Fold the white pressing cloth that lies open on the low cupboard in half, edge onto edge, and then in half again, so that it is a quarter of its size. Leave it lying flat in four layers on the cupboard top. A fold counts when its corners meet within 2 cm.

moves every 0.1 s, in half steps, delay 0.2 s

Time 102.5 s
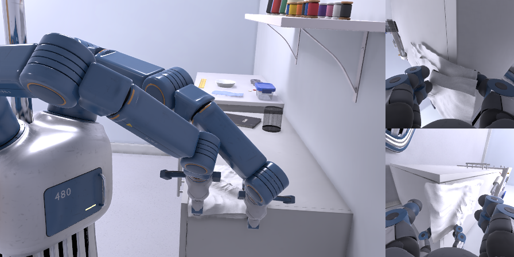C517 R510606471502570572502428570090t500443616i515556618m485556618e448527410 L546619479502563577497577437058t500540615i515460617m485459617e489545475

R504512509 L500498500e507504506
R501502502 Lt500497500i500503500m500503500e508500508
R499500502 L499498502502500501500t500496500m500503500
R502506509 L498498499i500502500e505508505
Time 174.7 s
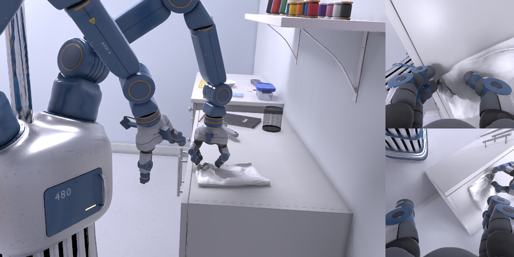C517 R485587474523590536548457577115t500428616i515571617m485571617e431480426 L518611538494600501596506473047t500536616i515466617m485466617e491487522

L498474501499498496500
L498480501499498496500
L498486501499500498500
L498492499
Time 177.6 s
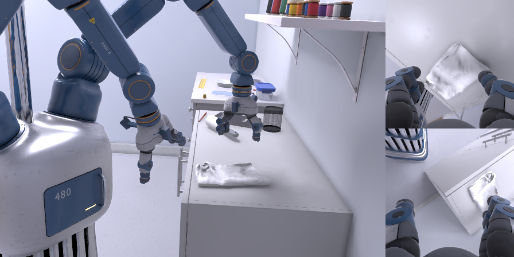C517 R485587474523590536548457577115t500428616i515571617m485571617e431480426 L541590539503600499585497447088t500556616i515446617m485445617e486481524

L484514491499474498500t500498500m500501500e497498495
L486514492499474498500t500489500i500509500m500509500e498498491
L486516492501474498500t500499500i500502500m500501500e501500490
L486516492501474496500t500497500i500504500m500502500e498500491
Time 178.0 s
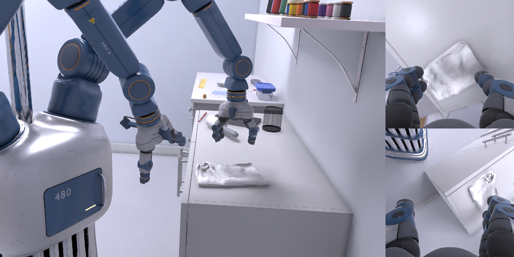C517 R485587474523590536548457577115t500428616i515571617m485571617e431480426 L537593538505600499594495465079t500551616i515450617m485449618e486481523

L486516492499474496500t500504500i500498500m500499500e498500491
L483516493499474498500
L483516493499474498500
L486516492499474498500
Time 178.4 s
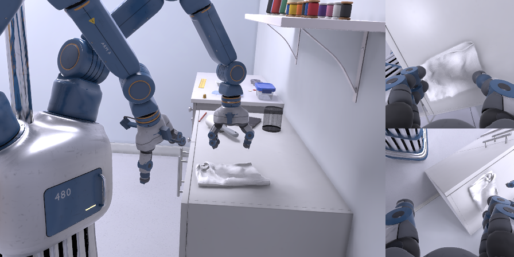C517 R485587474523590536548457577115t500428616i515571617m485571617e431480426 L534597536508600500599492485077t500550616i515451618m485451618e486481521

L486516492499474498500
L485518494499476498500
L487520494499480498500
L493524496499486498500
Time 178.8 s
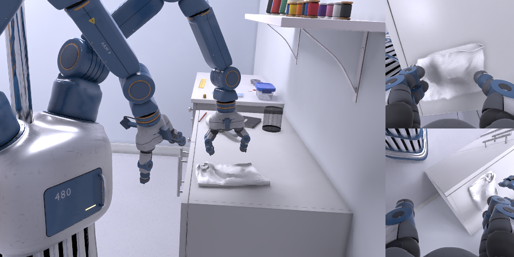C517 R485587474523590536548457577115t500428616i515571617m485571617e431480426 L531601534510600501599490504078t500552616i515450618m485451618e486482519

L495530496500492500500
L496532499500496500500
L498528499
L496524501
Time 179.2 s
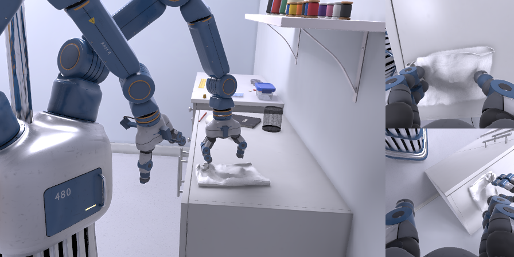C517 R485587474523590536548457577115t500428616i515571617m485571617e431480426 L530607533510599501599490512078t500552616i515450618m485451618e489485519

L496520501
L496516501
L498512499
L498508499m500499499
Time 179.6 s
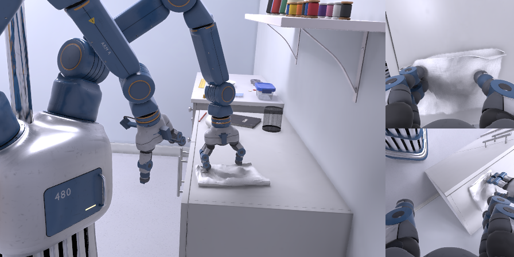C517 R485587474523590536548457577115t500428616i515571617m485571617e431480426 L529612533510599501599490512079t500552616i515450617m485451618e492488521

hold
hold
L500502500
hold
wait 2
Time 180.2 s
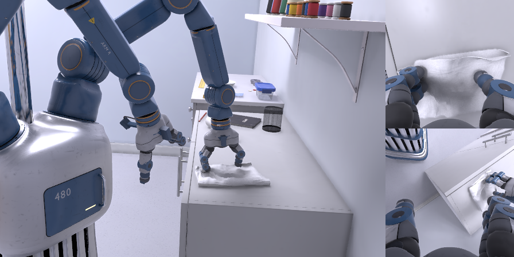C517 R485587474523590536548457577115t500428616i515571617m485571617e431480426 L529613533510599501599490512079t500552616i515450617m485450618e492489521

Lm499500500
hold
hold
hold
Li501500500
Lm500499501
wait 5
L500498500
L500492500
L498482499
L498474501
L499466502m500500499
